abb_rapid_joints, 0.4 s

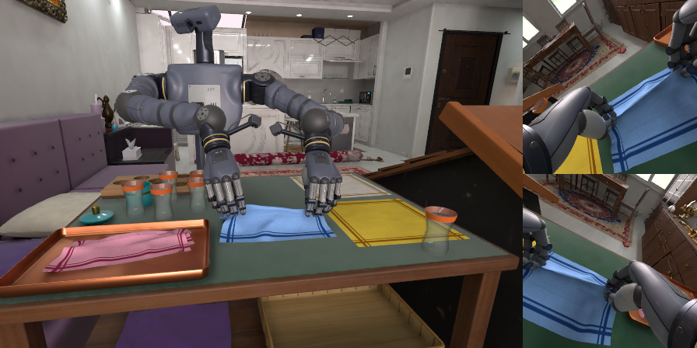R joints 79 -6 -87 51 50 -54 67, 685 141 51, 2 23 -97, 100 7 4, 0, tips 15 46 122, 21 58 125, 4 55 124, -12 52 121, -27 54 109. L joints 56 47 -53 83 50 -60 36, 670 301 37, 4 -11 -99, -100 -7 -3, 0, tips 15 -43 122, 21 -56 125, 4 -55 124, -12 -52 122, -27 -54 109. Torso joints 575. Base. Camera 1282 155 286, -96 5 -26, 6 100 0
T_ROB_R: MoveAbsJ [78.9,-5.5,-87.3,50.9,50.3,-54.4,67.2], vmax, fine, tool0;
T_ROB_R: g_MoveTo 0.0;
T_ROB_R: Set_thumb [15.5,45.6,121.8];
T_ROB_R: Set_index [20.5,57.7,125.4];
T_ROB_R: Set_middle [4.0,55.2,124.1];
T_ROB_R: Set_ring [-12.1,52.3,121.3];
T_ROB_R: Set_little [-27.2,54.2,109.3];
T_ROB_L: MoveAbsJ [56.0,46.8,-53.4,82.5,50.1,-60.3,36.2], vmax, fine, tool0;
T_ROB_L: g_MoveTo 0.0;
T_ROB_L: Set_thumb [15.4,-43.1,121.7];
T_ROB_L: Set_index [21.0,-56.1,124.6];
T_ROB_L: Set_middle [4.1,-55.0,123.7];
T_ROB_L: Set_ring [-12.4,-52.2,122.0];
T_ROB_L: Set_little [-27.3,-54.1,109.2];
Set_torso [575.1];
Set_base [0.0,0.0,0.0];

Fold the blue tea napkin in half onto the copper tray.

T_ROB_R: MoveAbsJ [79.4,-5.1,-87.4,52.3,49.7,-55.0,68.1], vmax, fine, tool0;
T_ROB_R: Set_thumb [16.8,57.5,116.8];
T_ROB_R: Set_index [20.0,46.4,121.2];
T_ROB_R: Set_middle [4.2,52.3,122.9];
T_ROB_R: Set_ring [-12.1,53.1,121.4];
T_ROB_R: Set_little [-27.3,54.1,109.3];
T_ROB_L: MoveAbsJ [56.1,47.6,-52.3,83.3,51.6,-60.2,36.0], vmax, fine, tool0;
T_ROB_L: Set_thumb [16.7,-54.9,116.8];
T_ROB_L: Set_index [19.9,-47.4,121.3];
T_ROB_L: Set_middle [4.2,-52.9,122.8];
T_ROB_L: Set_ring [-12.5,-52.1,122.0];
T_ROB_L: Set_little [-27.3,-54.0,109.2];
